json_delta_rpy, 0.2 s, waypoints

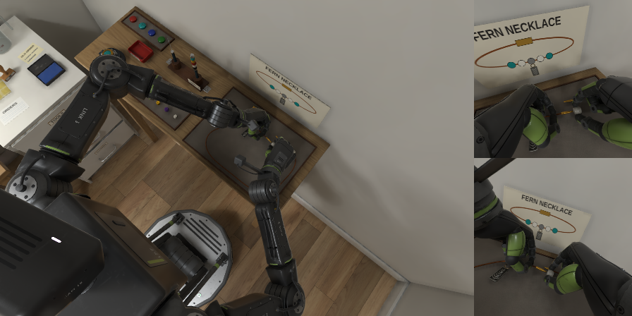R 563 -67 935, 38 37 -85, 92 -9 38, 3, tips 17 34 125, 16 60 125, 6 44 67, -10 42 59, -22 41 54. L 574 -14 921, -5 -47 -88, -100 -5 8, 0, tips 18 -37 106, 20 -49 108, 7 -44 66, -10 -42 59, -21 -41 53. Base. Camera 244 -186 1795, 23 20 -95, 65 -76 -1

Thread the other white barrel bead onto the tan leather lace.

{"right": {"position": {"x": 1.2, "y": 7.9, "z": -0.2}, "grip": 0.00, "thumb": {"thumb_x": 0.6, "thumb_y": 5.0, "thumb_z": -1.2}, "index": {"index_x": -0.2, "index_y": -4.6, "index_z": -1.5}, "middle": {"middle_x": 0.0, "middle_y": 0.1, "middle_z": 0.2}, "ring": {"ring_x": 0.0, "ring_y": 0.3, "ring_z": -0.7}, "little": {"little_x": 0.4, "little_y": 0.3, "little_z": -0.2}}, "left": {"position": {"x": 0.2, "y": 0.0, "z": -0.1}, "thumb": {"thumb_x": 0.1, "thumb_y": -3.1, "thumb_z": -1.6}, "index": {"index_x": 0.3, "index_y": 3.7, "index_z": -2.4}, "middle": {"middle_x": 0.0, "middle_y": 0.0, "middle_z": 0.1}, "ring": {"ring_x": -0.1, "ring_y": -0.2, "ring_z": -0.4}, "little": {"little_x": -0.4, "little_y": 0.3, "little_z": -0.3}}}
